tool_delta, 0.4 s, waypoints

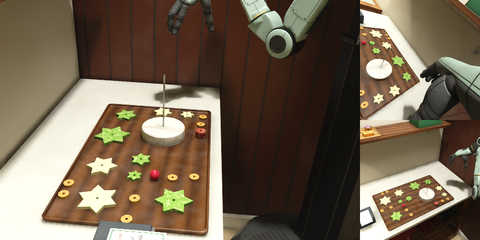R 56 321 1267, 0 100 0, -93 0 -36, 115, tips 19 -13 148, 27 125 149, 5 126 150, -16 126 145. Base. Camera 624, 2 47 88, 100 -4 0

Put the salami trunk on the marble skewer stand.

R500500500 B511501614
